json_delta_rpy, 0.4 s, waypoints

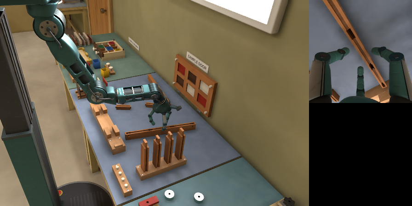R 545 -15 59, 0 -6 -100, -89 -45 3, 64, tips 0 -41 152, 35 20 153, -35 20 153. Base. Camera 128 -1001 939, 29 77 -57, 94 -33 4

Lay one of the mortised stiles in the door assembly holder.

{"arm": {"position": {"x": 0.5, "y": 1.4, "z": -26.9}, "rotation": {"roll": 0.0, "pitch": -0.1, "yaw": 0.0}, "thumb": {"thumb_x": 0.0, "thumb_y": -0.3, "thumb_z": 0.3}, "index": {"index_x": -0.4, "index_y": 0.3, "index_z": 0.3}, "middle": {"middle_x": 0.4, "middle_y": 0.3, "middle_z": 0.3}}}
